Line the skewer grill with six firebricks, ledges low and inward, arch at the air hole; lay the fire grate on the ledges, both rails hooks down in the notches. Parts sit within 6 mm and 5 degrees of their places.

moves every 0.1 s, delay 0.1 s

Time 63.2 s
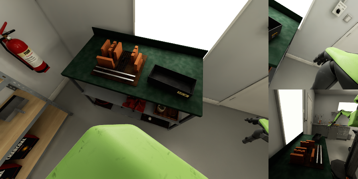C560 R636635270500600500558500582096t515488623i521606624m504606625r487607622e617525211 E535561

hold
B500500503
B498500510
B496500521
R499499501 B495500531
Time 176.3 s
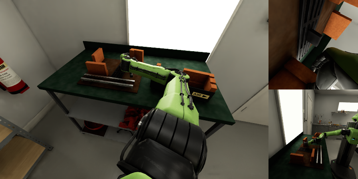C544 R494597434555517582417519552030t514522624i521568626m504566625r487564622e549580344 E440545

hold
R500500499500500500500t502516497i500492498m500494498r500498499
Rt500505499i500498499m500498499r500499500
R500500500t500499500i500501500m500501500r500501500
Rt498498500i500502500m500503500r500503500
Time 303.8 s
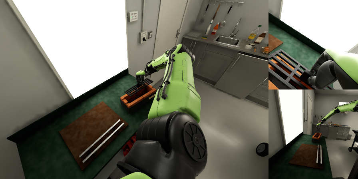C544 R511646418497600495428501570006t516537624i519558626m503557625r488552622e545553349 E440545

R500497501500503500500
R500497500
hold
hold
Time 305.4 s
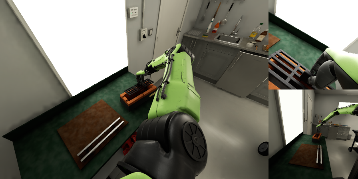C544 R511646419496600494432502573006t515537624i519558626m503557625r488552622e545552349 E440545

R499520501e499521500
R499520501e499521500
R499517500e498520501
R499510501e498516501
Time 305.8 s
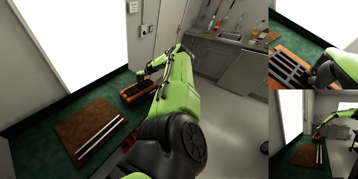C544 R511646419496600494432502573006t515537624i519558626m503557625r488552622e545552349 E440545

Re498508501
R500497499
hold
hold
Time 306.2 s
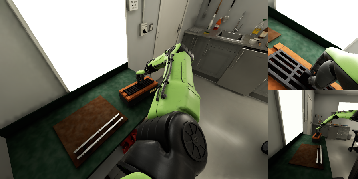C544 R511645419496600493432502573006t515537624i519558626m503557625r488552622e544553349 E440545

hold
R498498500500500499500
R496497501501500498500
hold
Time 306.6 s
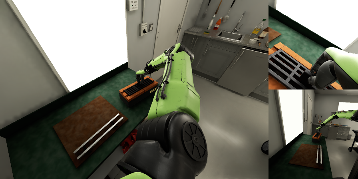C544 R510645419497600493432503573006t515537624i519558626m503557625r488552622e544553350 E440545

hold
hold
hold
R500498500501500501500
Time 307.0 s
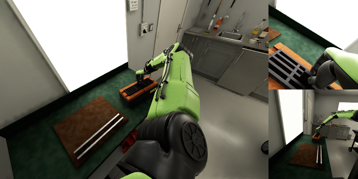C544 R510645420497600494432503573006t515537624i519558626m503557625r488552622e543553350 E440545

R500498500502500502500
R501499499503500502500
R501499498502500502500
R501500498502500503500
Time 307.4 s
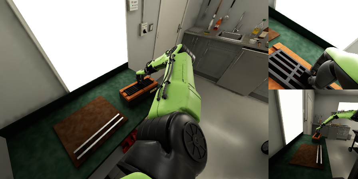C544 R511646420495600497432499573006t515537624i519558626m503557625r488552622e545554349 E440545

R502502497503500503500
R503503497504499503500
R503503497503499503500
R501501497502500502500
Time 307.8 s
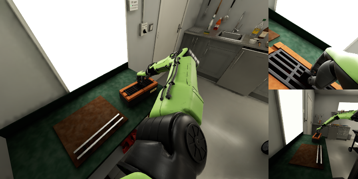C544 R511647419491600501432493572006t515537624i519558626m503557625r488552622e550557347 E440545

hold
hold
hold
hold
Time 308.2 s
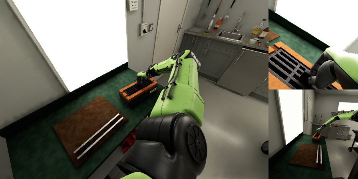C544 R511648419490599502432491572006t515537624i519558626m503557625r488552622e552558346 E440545

hold
R500502500e498505501
R500510500e499513501
R500518500e500519500
R500522500e500522500
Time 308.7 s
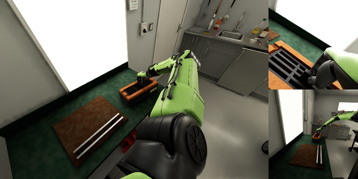C544 R512648419490599502432491573006t515537624i519558626m503557625r488552622e552558347 E440545

R500521500e500522500
R500516500e498520501
R499508500e498513501
R499501499e499505501
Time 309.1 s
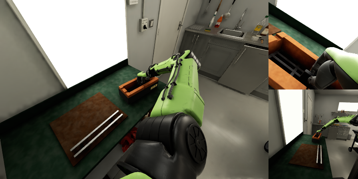C545 R512648419490599502432491573006t515537624i519558626m503557625r488552622e552558346 E440545

Re499501500
hold
hold
hold
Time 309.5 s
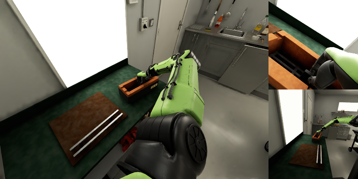C544 R512648419490599502432491572006t515537624i519558626m503557625r488552622e552558346 E440545

Rt500493500i499506500m500507499r500507500
Rt499490499
Rt500488499i499506500m500507499r500507500
R500501499t500492500i500504500m500505501r500505500
Rt500501501i501500500m500503502r500503500
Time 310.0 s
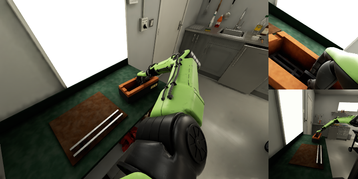C544 R511647419490599503432491572019t515530623i518564626m503563623r488559622e552558347 E440545

Rt500504502i501498500m499502503
Rm499501502
Rm499499502
Rt501501500i500499500m499499501
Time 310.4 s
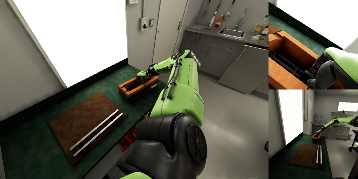C544 R511647419490599503432491572016t515532625i519563626m503563626r488561622e552558347 E440545

Rm500499500
Rm500499498
Ri501500500m501500498
R500499500i501501500m501500500
R500495500i501501500m502501501e500495500
R500487500e500487500
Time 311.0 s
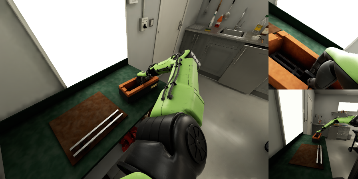C544 R511648419490599503432491573014t516533625i520562626m503562625r488561622e552558347 E440545

R500479499i501500500e499480500
R500474498e499477501
R500473498e499476501
R500476499e499477500
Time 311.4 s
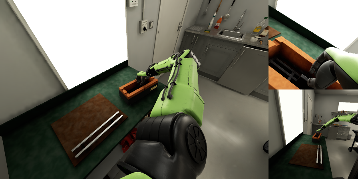C544 R511647419489599502431491572015t516533625i521563626m504562626r488561622e551558347 E440545

R500482499e501480499
R500491498e501489499
R500498499
hold
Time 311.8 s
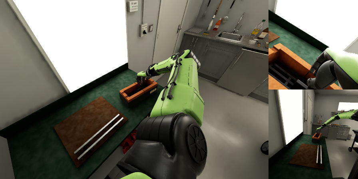C544 R511648419490599503432491572015t516533625i521563626m504562626r488562622e552558347 E440545

hold
hold
hold
B496500507
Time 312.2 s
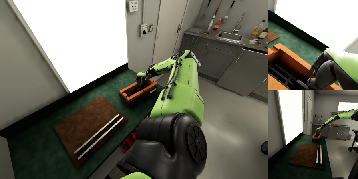C544 R511648419490599503432491573015t516533625i521563626m504562626r488562622e552558347 E440545

B487500522
R500499499 B477499540
R500498498 B468498554
B463498561
